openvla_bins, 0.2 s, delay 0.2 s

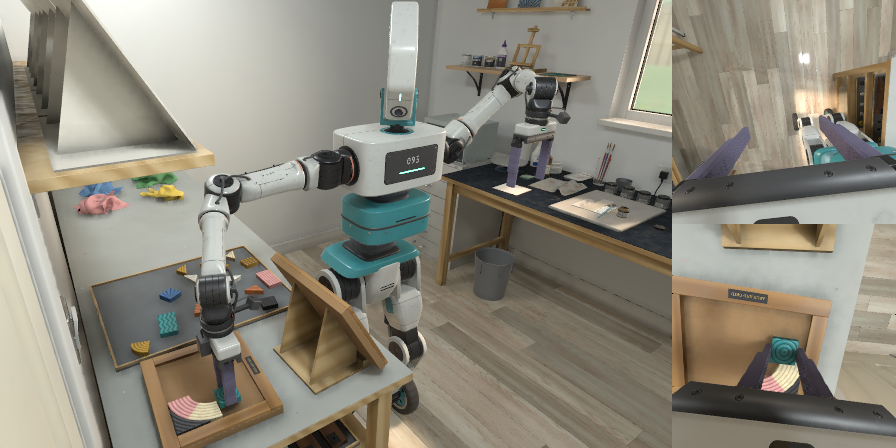R -242 368 1001, 0 91 41, 51 36 -78, 46. L 564 -134 1341, -1 91 41, -83 22 -51, 128. Base. Camera 804, 1 -91 -41

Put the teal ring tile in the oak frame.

130 130 126 128 128 128 72 128 128 128 128 128 128 255 128 128 128
